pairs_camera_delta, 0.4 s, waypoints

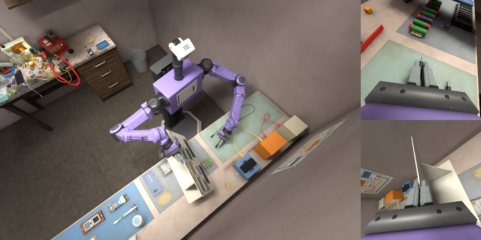R 16 227 970, 64 72 26, -76 56 33, 7. L 291 197 1371, -45 83 34, -78 -55 31, 10. Base. Camera 1363, -5 -43 -90

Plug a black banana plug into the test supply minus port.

R: position x=+0 y=-1 z=-1 rotation rx=+0.0 ry=+0.2 rz=-0.1 grip=-7 | L: position x=+16 y=-38 z=-57 rotation rx=-0.1 ry=-1.3 rz=-2.8 grip=-10 | base forward=+0 left=+0 turn_left=+0.0
